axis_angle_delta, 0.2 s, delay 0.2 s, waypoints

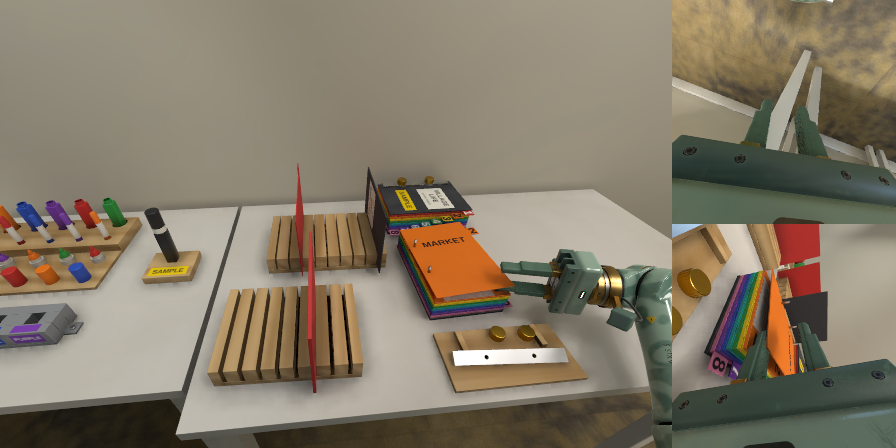R 463 -399 938, 48 86 -15, 6 14 99, 35. L 294 149 662, 19 -22 -96, 8 97 -21, 28. Base. Head -12 37. Camera 171 -19 1336, 78 -17 -61, -21 -98 0

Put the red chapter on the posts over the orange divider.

right position: -1.6 -2.7 0.0; rotation: 0.28 -0.95 -0.09 0.5; gripper: 3.5
left position: 0.1 0.1 -0.1
base: 0.0 0.0 0.0
